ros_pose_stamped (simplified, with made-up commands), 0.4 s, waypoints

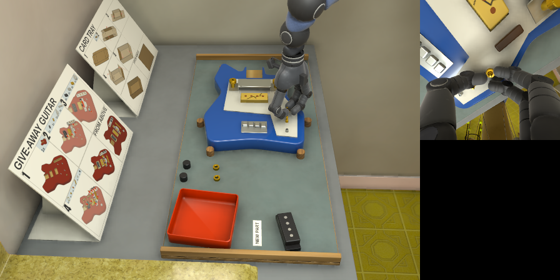R 679 -295 60, -1 0 -100, -47 -88 1, 5, tips 0 -16 159, 15 15 160, -15 7 158. Base. Camera 490 762 911, 29 -68 -67, -93 -35 -5
pose: {position: {x: 0.6788, y: -0.2947, z: 0.0602}, orientation: {x: 0.970, y: -0.242, z: -0.007, w: 0.001}}
gripper: {position: 0.0050}
thumb: {thumb_x: 0.0000, thumb_y: -0.0162, thumb_z: 0.1586}
index: {index_x: 0.0152, index_y: 0.0154, index_z: 0.1605}
middle: {middle_x: -0.0152, middle_y: 0.0072, middle_z: 0.1583}
base: {forward: 0.0000, left: 0.0000, turn_left: 0.000}

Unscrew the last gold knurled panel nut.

pose: {position: {x: 0.6807, y: -0.2940, z: 0.0602}, orientation: {x: 0.942, y: -0.336, z: -0.008, w: 0.000}}
gripper: {position: 0.0157}
thumb: {thumb_x: 0.0000, thumb_y: -0.0207, thumb_z: 0.1587}
index: {index_x: 0.0152, index_y: 0.0202, index_z: 0.1605}
middle: {middle_x: -0.0152, middle_y: 0.0127, middle_z: 0.1583}
base: {forward: 0.0000, left: 0.0007, turn_left: -0.001}
